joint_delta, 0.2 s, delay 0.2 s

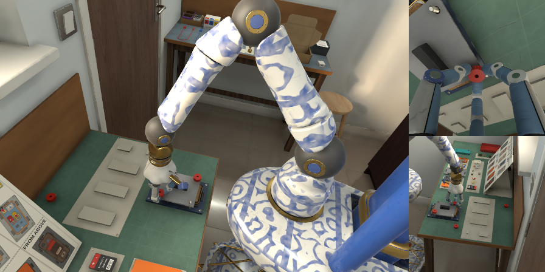R joints 11 37 27 122 -35 29 3, 434 83 47, -1 0 -100, 76 65 -1, 20, tips 0 -18 147, 15 9 147, -15 9 146. Torso joints 542. Base. Camera 213 526 737, 18 -72 -66, -93 -35 13

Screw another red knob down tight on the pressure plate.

R397476378501650465857485t500512494i485491492m514491492 B500500500
